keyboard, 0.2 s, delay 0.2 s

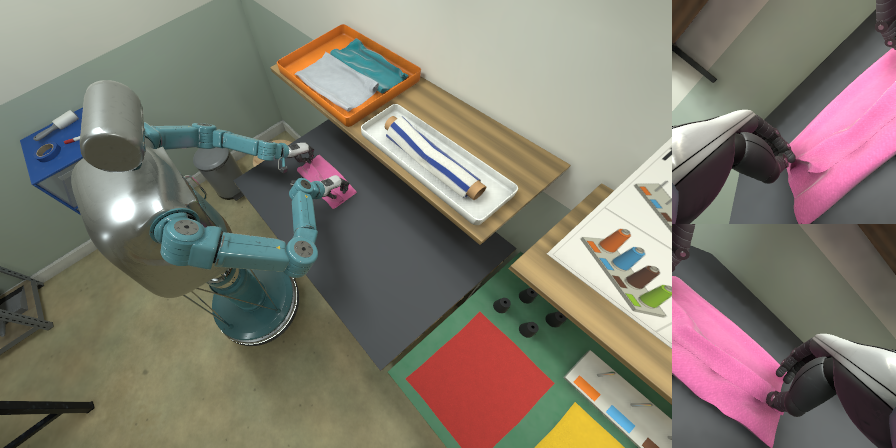R -129 1035 742, 19 97 13, 78 -23 58, 25, tips 16 27 124, 21 67 125, 4 67 125. L -259 1036 925, 18 97 14, -78 22 -58, 0, tips 13 -54 116, 21 -48 121, 3 -59 123. Base. Camera 1073, -11 86 50, 99 13 0

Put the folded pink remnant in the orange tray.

R> d2 w1 i1 l1 z5 L> d1 r1 w1 i1 l1 z31
